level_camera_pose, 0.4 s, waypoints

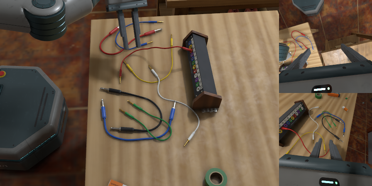R -39 847 760, 13 74 -66, -95 -11 -30, 31. L -44 651 1129, 0 100 0, 5 0 100, 128. Camera 1778, -1 83 56, 100 2 0
R490712440513574434405489470031 L489663532500600500505500600128

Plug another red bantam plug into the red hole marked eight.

R479720438499561421400500501034
